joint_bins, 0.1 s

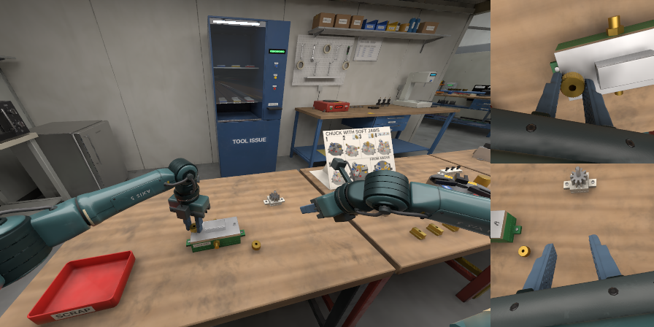R joints 68 85 -67 136 -119 59 46, 436 -286 170, 65 15 -74, 22 -98 0, 44. L joints 80 18 -83 76 -99 93 31, 522 65 75, -1 0 -100, -45 -89 1, 28. Torso joints 349. Base. Camera 118 -19 506, 87 -19 -46, -21 -98 0

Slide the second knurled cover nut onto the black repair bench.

128 128 128 128 128 128 128 101 128 127 129 127 127 130 171 1 128 128 128 128
